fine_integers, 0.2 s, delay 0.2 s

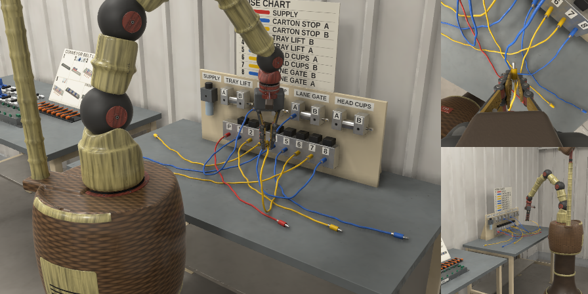R 508 -266 199, 8 4 -100, 36 -93 -1, 13. Base. Camera -930 -726 805, 85 37 -38, 39 -92 -2
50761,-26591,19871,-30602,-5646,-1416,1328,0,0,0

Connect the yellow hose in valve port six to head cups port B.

52034,-36859,22208,-31329,-1439,-1489,0,-5,-1,-1
